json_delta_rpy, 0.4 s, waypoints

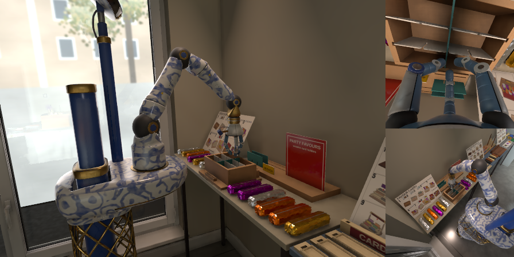R 490 17 117, -1 -1 -100, 35 94 -1, 21, tips 0 -18 146, 16 9 147, -16 9 147. Base. Camera -108 -944 449, 36 92 -18, 93 -38 -5

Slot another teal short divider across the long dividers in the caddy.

{"arm": {"position": {"x": 57.9, "y": 9.3, "z": 1.0}, "rotation": {"roll": 0.4, "pitch": -0.5, "yaw": -28.6}, "thumb": {"thumb_x": 0.0, "thumb_y": -0.1, "thumb_z": 0.0}, "index": {"index_x": 0.1, "index_y": -0.3, "index_z": -0.2}, "middle": {"middle_x": -0.2, "middle_y": -0.1, "middle_z": -0.2}}, "base": {"forward": 0.0, "left": 0.2, "turn_left": 0.0}}
